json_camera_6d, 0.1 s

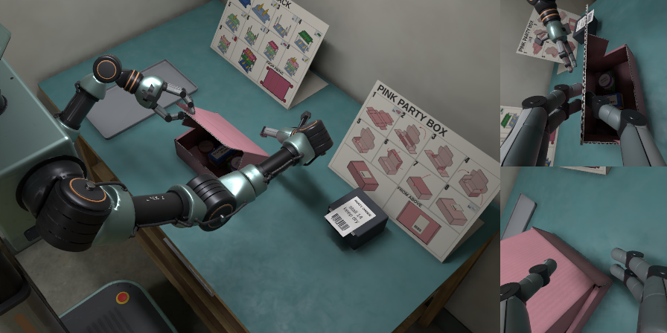R 76 -73 1469, -34 -2 94, 85 42 32, 69, tips 0 -43 146, 12 42 147, -12 43 147. L -166 -147 1395, 84 45 30, -52 81 25, 0, tips 0 7 144, 12 -7 146, -12 -7 146. Base. Camera 1231, 0 -62 -79
{"right": {"position": [0.076, -0.073, 1.469], "rotation": [0.401, -0.907, 0.127, 0.850, 0.420, 0.317], "gripper": 0.069, "thumb": [0.000, -0.043, 0.146], "index": [0.012, 0.042, 0.147], "middle": [-0.012, 0.043, 0.147]}, "left": {"position": [-0.166, -0.147, 1.395], "rotation": [0.128, 0.369, -0.921, -0.521, 0.815, 0.255], "gripper": 0.000, "thumb": [0.000, 0.007, 0.144], "index": [0.012, -0.007, 0.146], "middle": [-0.012, -0.007, 0.146]}, "base": [0.000, 0.000, 0.000]}

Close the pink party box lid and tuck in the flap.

{"right": {"position": [0.033, -0.103, 1.498], "rotation": [0.389, -0.916, 0.094, 0.827, 0.393, 0.403], "gripper": 0.069, "thumb": [0.000, -0.044, 0.146], "index": [0.012, 0.043, 0.147], "middle": [-0.012, 0.042, 0.147]}, "left": {"position": [-0.166, -0.146, 1.395], "rotation": [0.128, 0.369, -0.921, -0.522, 0.814, 0.254], "gripper": 0.000, "thumb": [0.000, -0.009, 0.136], "index": [0.012, 0.006, 0.140], "middle": [-0.012, 0.005, 0.140]}, "base": [0.000, 0.000, 0.000]}
